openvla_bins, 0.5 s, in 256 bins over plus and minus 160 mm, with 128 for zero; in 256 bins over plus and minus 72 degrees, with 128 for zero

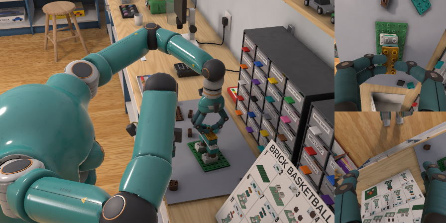R -11 146 985, 1 82 57, 18 -56 81, 126, tips 0 -75 146, 12 74 147, -12 74 147. L 144 66 1387, 0 83 56, 94 -18 27, 12, tips 0 15 128, 12 -13 129, -12 -13 129. Base. Camera 955, -1 -82 -57

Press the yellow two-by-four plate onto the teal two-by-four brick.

128 128 128 128 128 128 255 128 128 128 128 128 128 128 128 128 127 137 137 128 128 128 25 128 132 132 128 123 131 128 123 131 128 128 128
